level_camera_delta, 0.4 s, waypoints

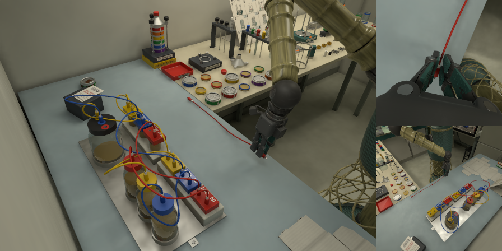R 253 672 712, -16 99 5, 82 10 56, 11. Camera 737, 1 63 78, 100 -1 0

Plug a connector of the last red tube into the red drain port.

R405441526522492546489
